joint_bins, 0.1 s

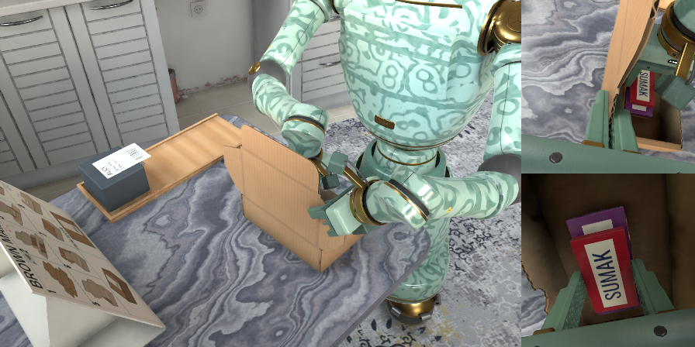R joints 75 -3 -63 72 101 -132 23, 534 42 51, 0 0 -100, 100 -3 0, 48. L joints 67 23 -23 73 126 -120 -21, 614 140 164, -2 -76 -64, -100 4 -1, 2. Torso joints 212. Base. Camera 1082 493 752, -52 -55 -65, -70 72 -5

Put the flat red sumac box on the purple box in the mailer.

128 128 128 128 128 128 128 138 128 128 128 128 128 128 128 1 128 128 128 128
